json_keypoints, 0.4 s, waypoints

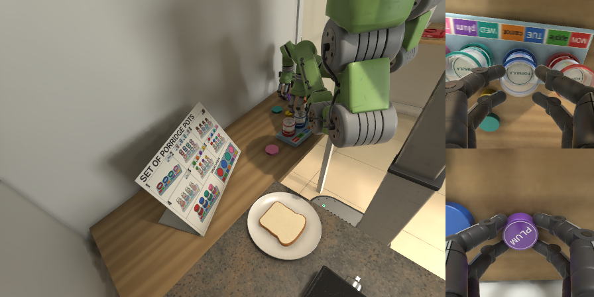R 536 -271 23, 1 0 -100, 0 100 0, 28, tips 18 -21 146, 18 23 146, -18 23 146, -18 -22 147. L 329 -57 110, 0 0 -100, -1 100 0, 33, tips 19 24 147, 18 -24 146, -18 -24 146, -18 24 146. Base. Camera -73 696 673, 61 -43 -67, -69 -71 -17
{"right": {"points": [535.4, -271.1, 142.6, 536.1, -294.8, 22.5, 536.0, -246.7, 22.6], "thumb": [18.2, -21.3, 146.4], "index": [18.4, 22.9, 146.2], "middle": [-18.4, 23.1, 146.3], "ring": [-18.4, -21.9, 146.6]}, "left": {"points": [329.7, -57.2, 229.8, 329.1, -30.9, 109.8, 329.6, -83.7, 109.8], "thumb": [18.6, 24.5, 146.5], "index": [18.4, -24.4, 145.7], "middle": [-18.4, -24.5, 146.3], "ring": [-18.4, 24.2, 146.4]}, "base": [0.0, 0.0, 0.000]}

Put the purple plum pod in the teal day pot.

{"right": {"points": [533.4, -269.5, 157.3, 534.0, -284.5, 37.3, 534.0, -253.9, 37.3], "thumb": [18.2, -14.2, 144.3], "index": [18.4, 11.6, 143.2], "middle": [-18.4, 12.6, 143.3], "ring": [-18.4, -10.6, 142.6]}, "left": {"points": [333.9, -51.9, 241.2, 333.3, -19.2, 121.2, 333.9, -84.7, 121.3], "thumb": [18.6, 31.2, 146.5], "index": [18.4, -31.3, 146.5], "middle": [-18.4, -31.4, 146.4], "ring": [-18.4, 31.8, 146.5]}, "base": [-0.1, -0.1, 0.000]}
